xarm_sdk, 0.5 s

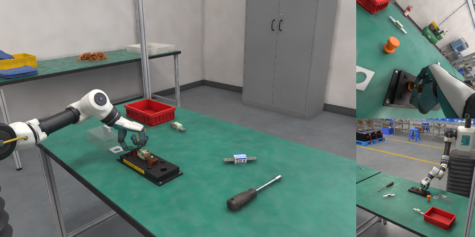R 499 -327 43, -5 -16 -99, 84 -54 5, 4, tips 17 33 107, 19 61 108, 6 43 71, -10 40 63, -22 40 56. Base. Camera -220 -972 513, 79 51 -35, 53 -85 -4
arm.set_servo_cartesian([498.9, -326.7, 43.3, 177.3, 9.4, 56.9])
arm.set_gripper_position(33)
arm.move_thumb(17.4, 33.4, 106.8)
arm.move_index(18.8, 60.8, 108.0)
arm.move_middle(6.5, 43.5, 71.2)
arm.move_ring(-9.6, 40.4, 62.6)
arm.move_little(-21.6, 40.3, 55.9)
base.move(0.0, 0.0, 0.0)

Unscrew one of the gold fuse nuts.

arm.set_servo_cartesian([499.6, -324.6, 43.0, 171.1, 5.1, 15.7])
arm.set_gripper_position(0)
arm.move_thumb(18.2, 34.8, 106.0)
arm.move_index(18.7, 56.5, 107.2)
arm.move_middle(6.5, 43.5, 74.3)
arm.move_ring(-9.6, 40.0, 66.5)
arm.move_little(-21.4, 39.4, 59.9)
